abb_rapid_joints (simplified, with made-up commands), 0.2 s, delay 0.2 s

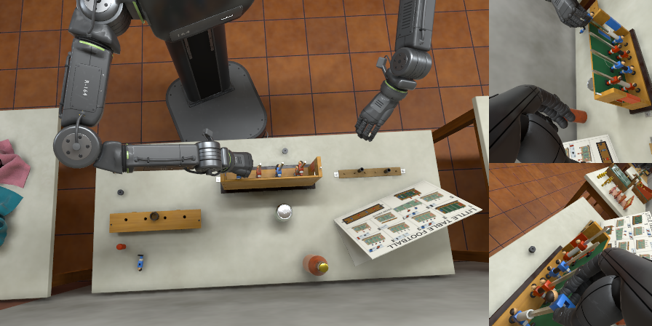R joints 78 38 -105 107 74 -41 -2, 442 -48 883, -2 -12 -99, 27 96 -12, 9, tips 13 26 104, 18 49 106, 3 48 105, -10 43 103, -23 44 92. L joints 103 77 -118 105 113 -38 -69, 502 320 989, 33 9 -94, -26 97 0, 50, tips 12 -8 104, 17 -71 105, 4 -71 105, -10 -71 102, -23 -73 92. Torso joints 773. Base. Camera 658 -116 1946, -20 8 -98, 39 92 0
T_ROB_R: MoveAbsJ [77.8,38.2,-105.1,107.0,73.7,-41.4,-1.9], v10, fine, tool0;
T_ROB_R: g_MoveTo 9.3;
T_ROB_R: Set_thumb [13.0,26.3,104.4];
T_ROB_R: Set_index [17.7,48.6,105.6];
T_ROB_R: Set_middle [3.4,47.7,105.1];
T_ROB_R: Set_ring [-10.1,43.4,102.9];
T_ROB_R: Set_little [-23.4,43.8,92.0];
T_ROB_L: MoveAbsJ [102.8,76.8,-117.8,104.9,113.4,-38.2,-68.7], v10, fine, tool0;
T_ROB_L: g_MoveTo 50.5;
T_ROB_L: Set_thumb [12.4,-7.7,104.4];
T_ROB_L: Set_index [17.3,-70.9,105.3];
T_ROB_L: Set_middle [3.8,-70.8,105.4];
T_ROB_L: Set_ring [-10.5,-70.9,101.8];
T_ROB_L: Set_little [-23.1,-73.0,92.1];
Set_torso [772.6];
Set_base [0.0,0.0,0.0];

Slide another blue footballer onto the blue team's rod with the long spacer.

T_ROB_R: MoveAbsJ [75.0,39.2,-105.6,111.9,54.5,-41.6,8.6], v100, fine, tool0;
T_ROB_R: g_MoveTo 0.0;
T_ROB_R: Set_thumb [12.9,39.3,100.4];
T_ROB_R: Set_index [16.7,38.6,102.6];
T_ROB_R: Set_middle [3.9,42.5,102.9];
T_ROB_R: Set_ring [-9.9,40.8,101.4];
T_ROB_R: Set_little [-23.5,44.2,92.0];
T_ROB_L: MoveAbsJ [102.9,76.8,-117.9,105.0,113.2,-38.2,-68.5], v10, fine, tool0;
T_ROB_L: g_MoveTo 50.9;
T_ROB_L: Set_thumb [12.6,-7.2,104.4];
T_ROB_L: Set_index [17.2,-71.0,105.4];
T_ROB_L: Set_middle [3.9,-71.2,105.4];
T_ROB_L: Set_ring [-10.3,-70.9,102.0];
T_ROB_L: Set_little [-22.9,-72.4,92.2];
